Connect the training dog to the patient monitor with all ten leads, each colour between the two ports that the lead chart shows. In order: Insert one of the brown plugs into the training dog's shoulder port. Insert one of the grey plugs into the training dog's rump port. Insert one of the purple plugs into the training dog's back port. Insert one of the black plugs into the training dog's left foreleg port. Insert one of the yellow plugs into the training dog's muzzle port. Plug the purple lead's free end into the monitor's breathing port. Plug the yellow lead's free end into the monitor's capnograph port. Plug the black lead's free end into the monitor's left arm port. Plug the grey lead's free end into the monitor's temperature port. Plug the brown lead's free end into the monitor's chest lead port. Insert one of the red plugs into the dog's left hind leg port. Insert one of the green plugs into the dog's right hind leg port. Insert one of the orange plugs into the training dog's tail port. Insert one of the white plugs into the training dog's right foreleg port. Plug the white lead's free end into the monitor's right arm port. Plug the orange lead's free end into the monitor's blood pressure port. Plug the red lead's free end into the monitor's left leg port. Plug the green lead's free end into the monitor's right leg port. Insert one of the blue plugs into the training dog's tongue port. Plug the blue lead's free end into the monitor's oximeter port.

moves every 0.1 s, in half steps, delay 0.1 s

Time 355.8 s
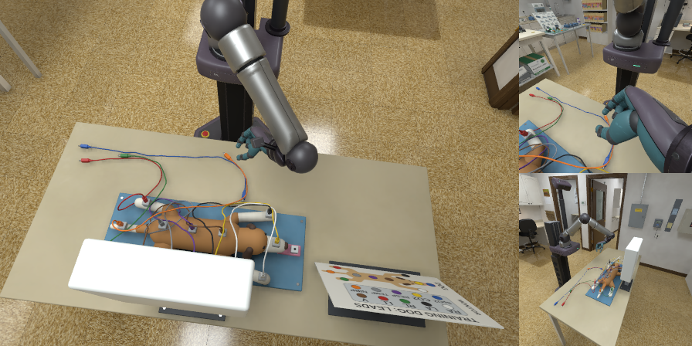C564 R503703369439580499498500600012t515527625i515566625m507543574r490540566l478539559e491618401

R494516568500550500500
R493518567500550500500
R492532560500548500500
R490556547500548500500e455520486
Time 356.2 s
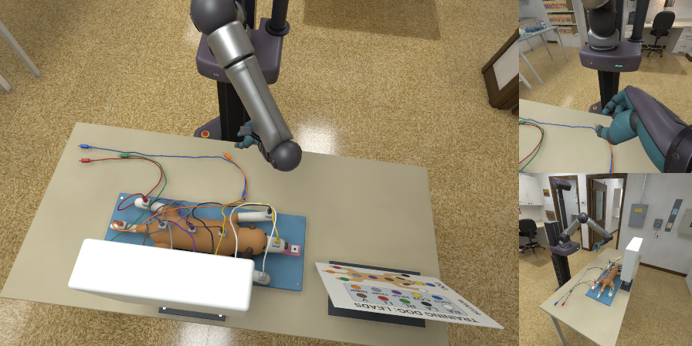C564 R502706381441579516526500596012t515527625i515566625m507543574r490540566l478539559e487616403

R491586534500548500500e441548467
R487612523500550500500e432572453
R487628516500550500500e422592450
R486634513500548500500e409608454
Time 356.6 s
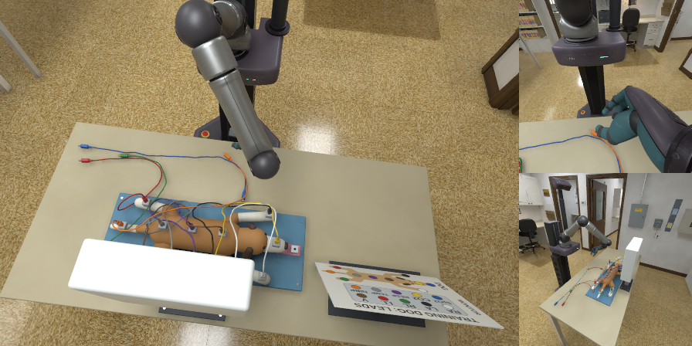C564 R500723386447579532552500585012t515527625i515566625m507543574r490540566l478539559e477626396

R484636512498542499500e398624462
R482636515498534499500e397634471
R483626518498522499500e408634481
R484608516498512499500e422624491
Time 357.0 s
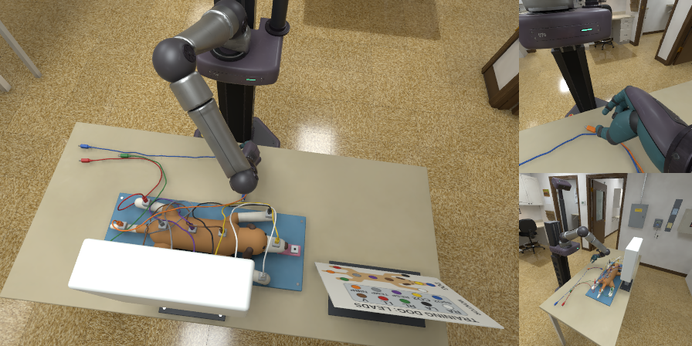C564 R498745388455578543569500573012t515527625i515566625m507543574r490540566l478539559e461647390

R489578512e446594498
R493544508498502499500
R497518505
hold
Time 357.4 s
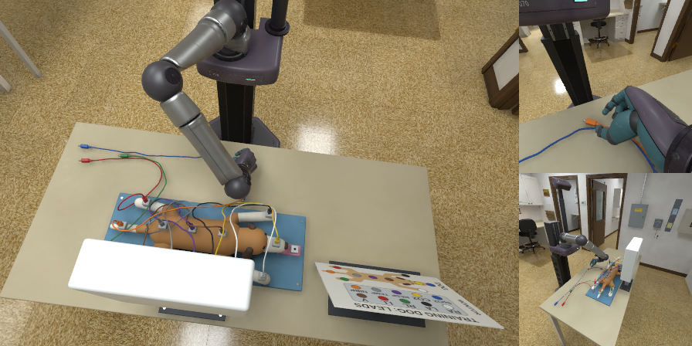C564 R497755389456579543570500571012t515527625i515566625m507543574r490540566l478539559e454659390

hold
hold
R499508511
R497518519
R491524525
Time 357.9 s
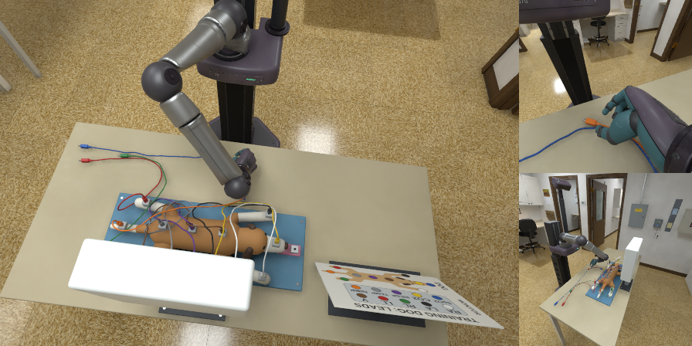C564 R497756390456579543570500571012t515527625i515566625m507543574r490540566l478539559e453659390

R485524524
R481522522
R483518523
R492512523
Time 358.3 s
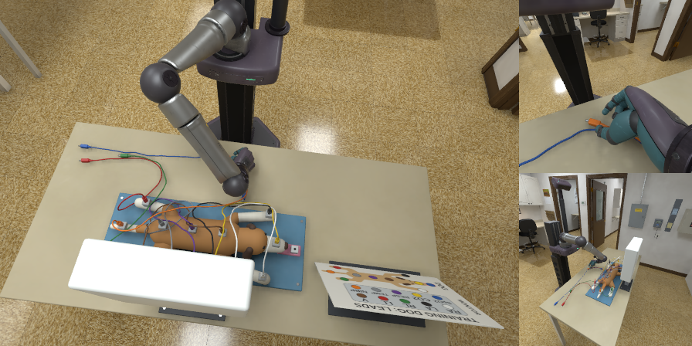C564 R494760394456579543570500571012t515527625i515566625m507543574r490540566l478539559e452661391

R502506522
R507504516
R509506512
R505510507
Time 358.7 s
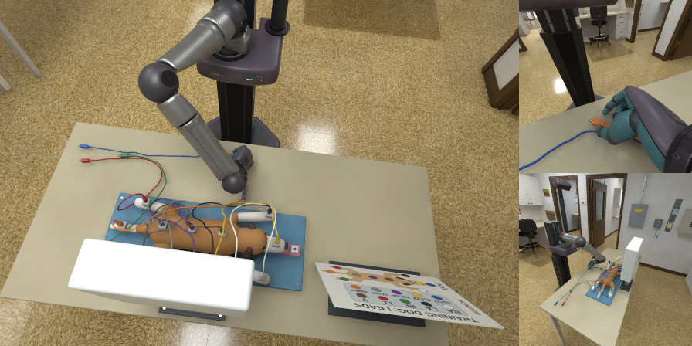C564 R495762397456579543570500571012t515527625i515566625m507543574r490540566l478539559e451661391

R503514504
R499510502
hold
hold
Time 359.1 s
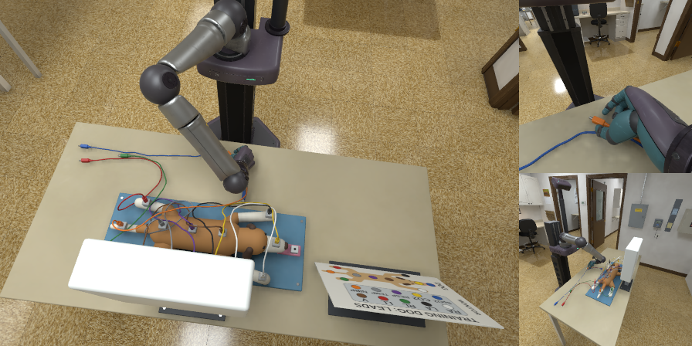C564 R495763397456579543570501571012t517528625i515566625m507543574r490540566l478539559e452662390

R498506503501500498500t498505500i500495500
hold
Rt498505500i500494500
Rt498506500i500494500
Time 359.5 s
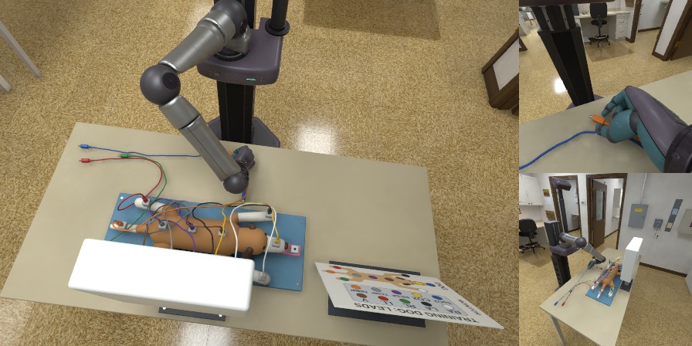C564 R495763397456579543570500571006t517531625i516562626m507543574r490540566l478539559e452662390

R496504503t498506500i500494500
Rt499506500i501493500
Rt499504498i501495498
Rt499510496i502489496m500500498r500500498l501500499
